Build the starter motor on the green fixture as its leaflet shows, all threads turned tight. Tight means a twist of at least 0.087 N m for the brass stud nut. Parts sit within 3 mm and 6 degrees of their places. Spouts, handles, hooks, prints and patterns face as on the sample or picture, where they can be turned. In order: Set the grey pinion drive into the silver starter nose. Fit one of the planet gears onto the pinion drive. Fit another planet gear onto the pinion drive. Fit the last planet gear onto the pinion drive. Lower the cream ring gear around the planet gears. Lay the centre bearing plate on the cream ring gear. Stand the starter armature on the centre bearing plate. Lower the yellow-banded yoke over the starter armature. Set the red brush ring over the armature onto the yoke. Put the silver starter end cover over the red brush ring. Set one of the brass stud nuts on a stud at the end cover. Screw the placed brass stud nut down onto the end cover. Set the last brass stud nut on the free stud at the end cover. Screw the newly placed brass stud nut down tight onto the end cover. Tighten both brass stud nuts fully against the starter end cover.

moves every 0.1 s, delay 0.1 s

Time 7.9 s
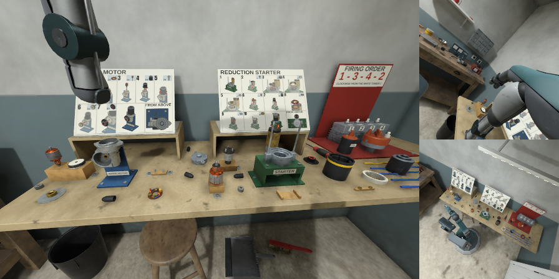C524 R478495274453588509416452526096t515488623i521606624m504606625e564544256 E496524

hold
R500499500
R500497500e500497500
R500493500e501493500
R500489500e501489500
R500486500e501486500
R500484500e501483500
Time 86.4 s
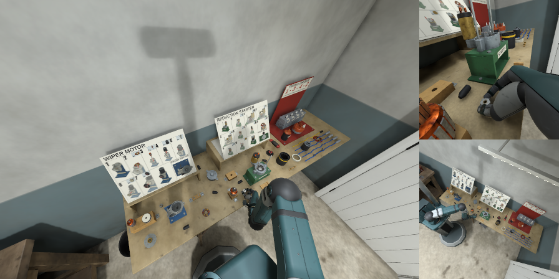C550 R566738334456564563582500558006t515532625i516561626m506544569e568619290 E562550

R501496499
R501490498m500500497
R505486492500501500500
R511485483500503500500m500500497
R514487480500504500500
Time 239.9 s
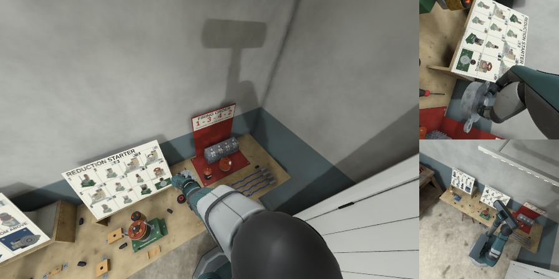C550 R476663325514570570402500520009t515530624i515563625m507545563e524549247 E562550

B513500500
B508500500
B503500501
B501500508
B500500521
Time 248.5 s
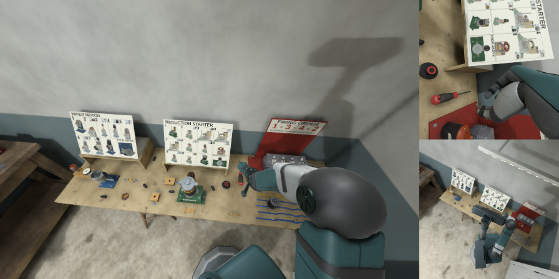C550 R564685343540590520454500589010t515529624i516564625m506543575e557558267 E562550

R557508511498516505500
R557508511499516505500
R557507511499516505500
R557508510499515505500
R556508510499515505500
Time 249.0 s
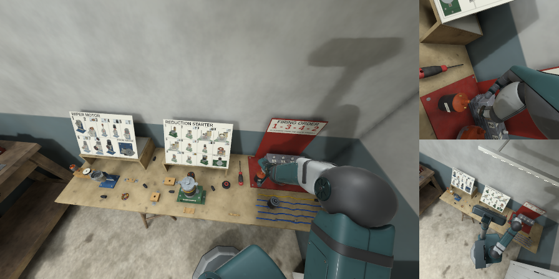C550 R593689349535593506482500598010t515529624i516564625m506543575e571565271 E562550

R553507509500514504500
R546506508500512504500
R536505506500509503500
R525503504500506502500
R513501502
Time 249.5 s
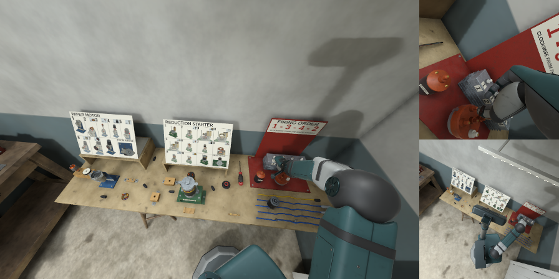C550 R613692353529596499501500600010t515529624i516564625m506543575e580572273 E562550

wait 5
R500500500
hold
hold
B500500497
B500500488
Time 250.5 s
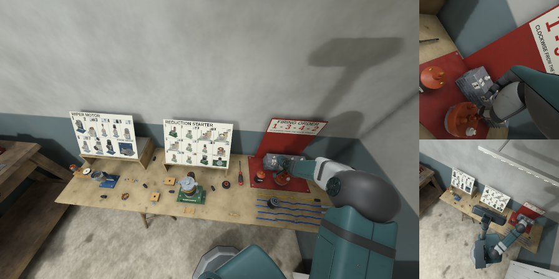C550 R614692353529596499501500600010t515529624i516564625m506543575e581573273 E562550

B500500474
R502500500 B500500459
B500500447
R501500499 B500500437
R501499499 B500500429
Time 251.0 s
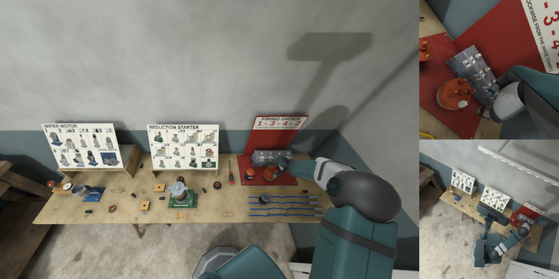C550 R615693353529596499502500600010t515529624i516564625m506543575e581573273 E562550

R501499499501501500500 B500500424
B500500422
R500500499500500500500 B500500423
R500500500 B500500425
R500500500 B500500431
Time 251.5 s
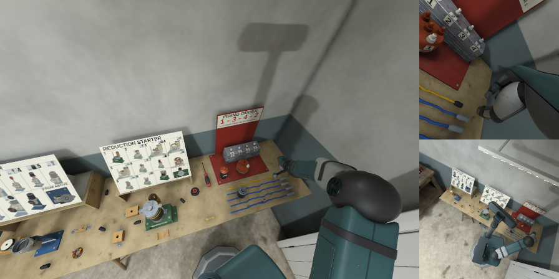C550 R615692353529596500502500600010t515529624i516564625m506543575e581572273 E562550

B500500439
B500500450
R499500500 B500500463
B500500476
R499500500 B500500490
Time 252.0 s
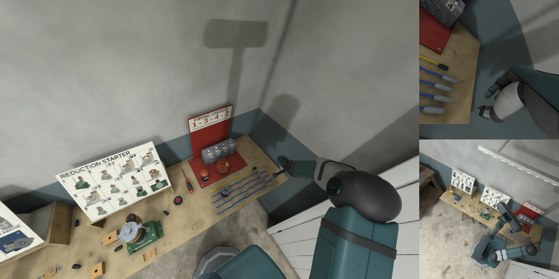C550 R614693353529596500502500600010t515529624i516564625m506543575e581573273 E562550

R499499500 B496500498
B489500501
B481500501
B473500501
B466500501
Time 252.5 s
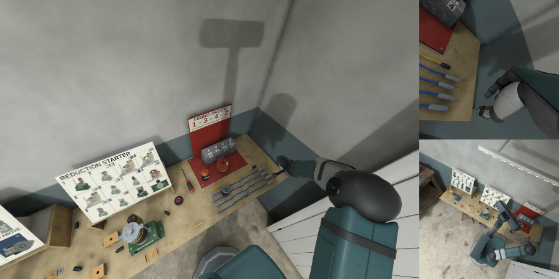C550 R614692353529596500502500600010t515529624i516564625m506543575e581572273 E562550

B459500500
B452500500
B446500500
B441500500
B436500500
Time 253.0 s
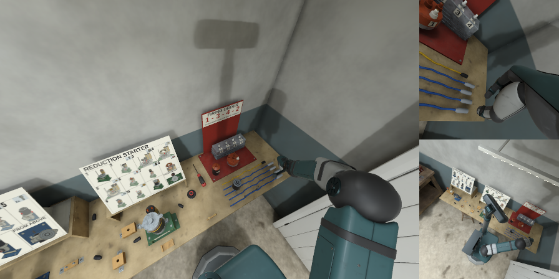C550 R614692353529596500502500600010t515529624i516564625m506543575e581572273 E562550

B432500500
B429500501
B427500501
B426500501
B425500500
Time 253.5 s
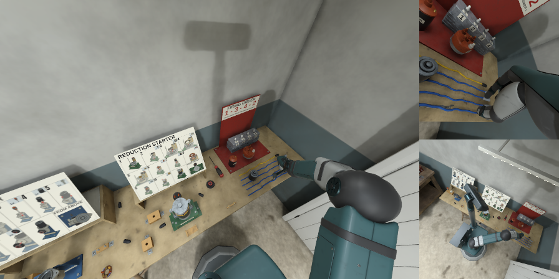C550 R614692353529596500502500600010t515529624i516564625m506543575e581572273 E562550

R500500500 B425500500
B426500500
B429500500
B432500500
B436500501
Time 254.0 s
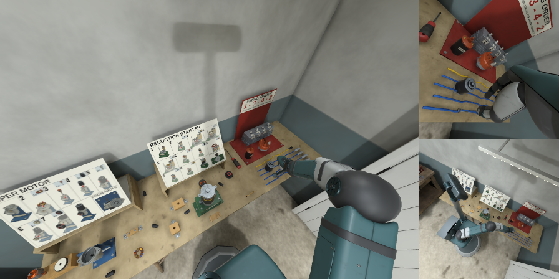C550 R615692353529596500502500600010t515529624i516564625m506543575e581573273 E562550

B440500501
B446500500
B451500500
B458500500
B465500500
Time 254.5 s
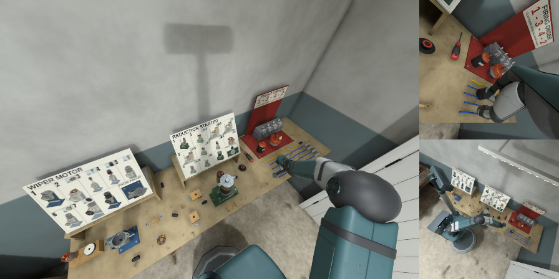C550 R615692353529596500502500600010t515529624i516564625m506543575e581573273 E562550

B473500500
B480500500
B488500500
hold
hold
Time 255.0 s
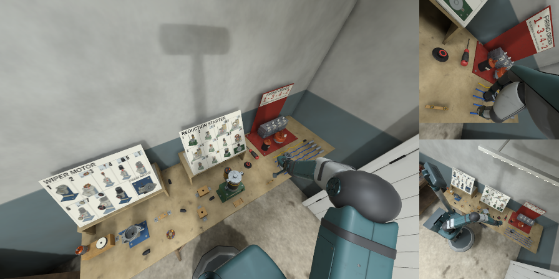C550 R615692353529596500502500600010t515529624i516564625m506543575e582573273 E562550

hold
hold
hold
R499506501500499500500
R499515503500499499500
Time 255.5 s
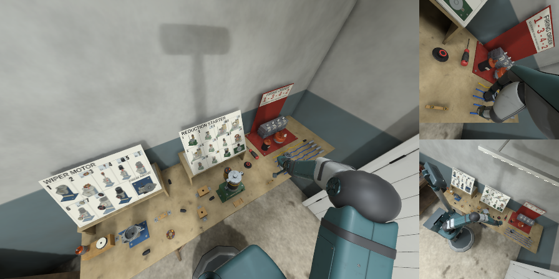C550 R614693353529596500502500600010t515529624i516564625m506543575e581573273 E562550

R499526503
R499534501500499500500
R499539500
R500540500
R500539500
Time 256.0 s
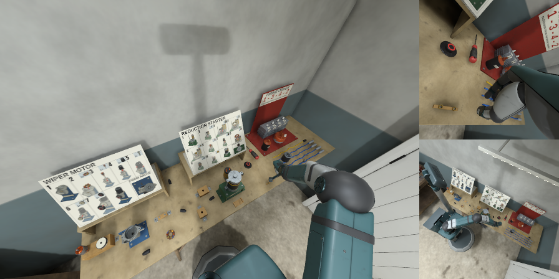C550 R614710354530595499500500600010t515529624i516564625m506543575e583586279 E562550

R500537500
R499530499
R500521499
R500510500
R500503500
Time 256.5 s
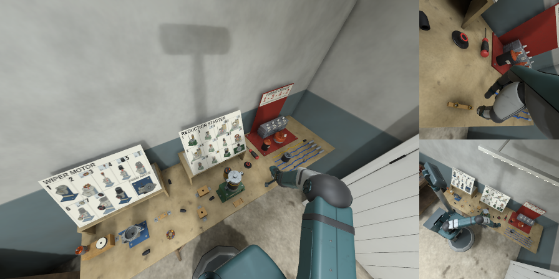C550 R614724354530595500500500600010t515529624i516564625m506543575e585597283 E562550

hold
hold
R502505500500500500500
R504512500
R506518499
R506520499500500499500
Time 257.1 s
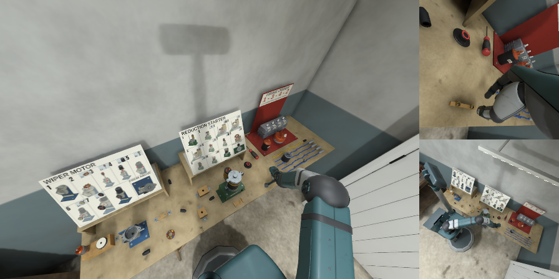C550 R615727354530595499501500600010t515529624i516564625m506543575e586601283 E562550

R506520499
R505518500
R503515500501501500500
R501511499
R500506499
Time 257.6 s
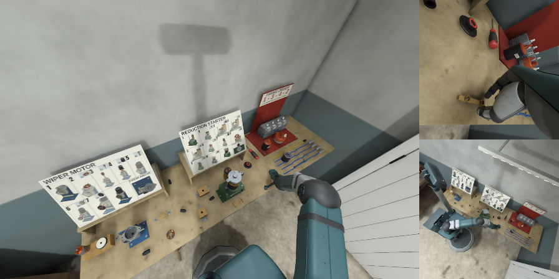C550 R617736354531595500501500600010t515529624i516564625m506543575e587610284 E562550

hold
R500500500
hold
Rt500505500i500497500
hold
Rt500505500i500497500
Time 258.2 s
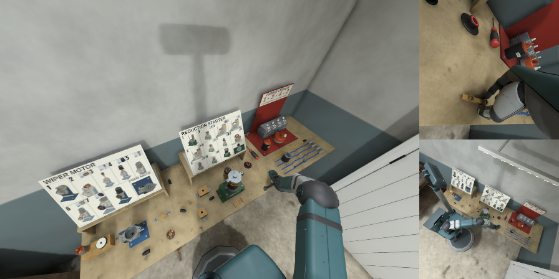C550 R617737354531595500501500600006t515532624i516562625m506543575e587610284 E562550

Rt500504500i500497500
Rt500504500i500497500
Rt500504500i500496500
Rt500502500i500496500
Rt500502499i500499499m500500499
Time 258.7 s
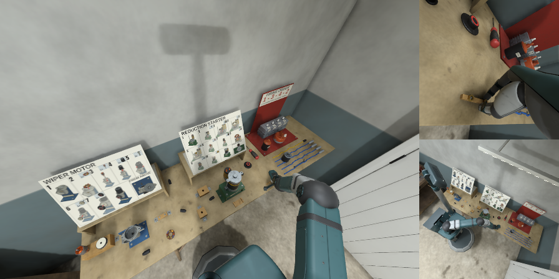C550 R617737354531595500501500600000t515536625i516559626m506543575e587610284 E562550

Rt501506498i501495498m500500497
hold
Rm500500497
Rm500500497
Rm500500497
Rm500500497
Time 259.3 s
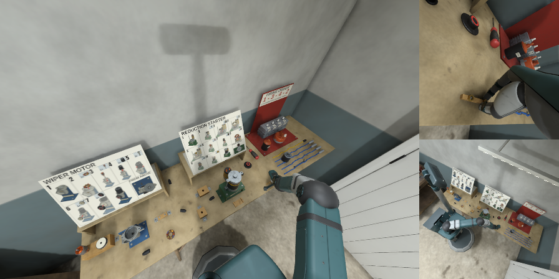C550 R617737354531595500501500600000t515537624i516558625m507544569e587610284 E562550

Rm500500497
R500499500
R500493500m500500497
R499486500
R495477500500499500500
R492473501
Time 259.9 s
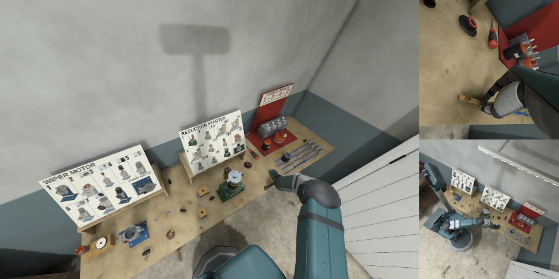C550 R617734354531595500501500600000t515537624i516558625m507544565e586605284 E562550

R492475500500498500500
R494481500
R497490500
R499497500
hold
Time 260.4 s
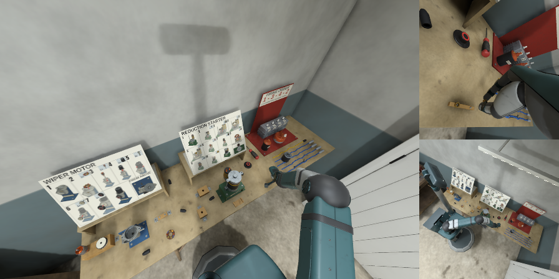C550 R614724354531595501499500600000t515537624i516558625m507544565e585597283 E562550

hold
R500492500
R500482500
R500469500
R500460500
R500453500
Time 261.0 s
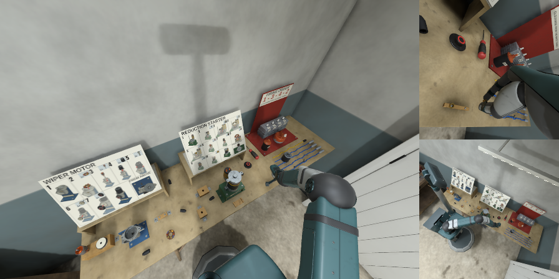C550 R614715354531595501499499600000t515537624i516558625m507544565e583588280 E562550

R498450499
R488452497500498500500
R476457495500496500500
R462467493500494500500
R452477491500492500500
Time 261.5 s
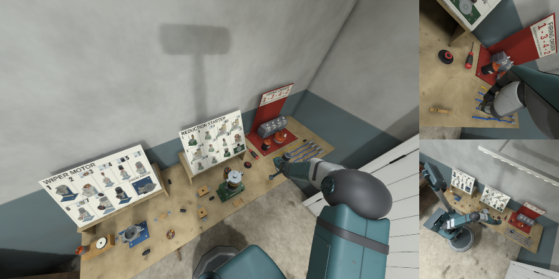C550 R607691353531595502495499600000t515537624i516558625m507544565e576569272 E562550

R447483490500491500500
R446485490499491500500
R446485491499490500500
R445485491499490500500
R445484490500490501500
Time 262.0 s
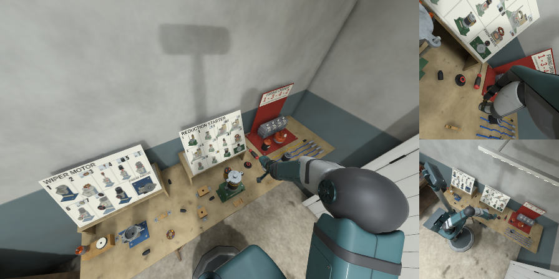C550 R580682348531595508479499598000t515537624i516558625m507544565e563558266 E562550

R445485490500490501500
R449487491500490500500
R454490492500491500500
R467498495500494501500
R480506497499496501500
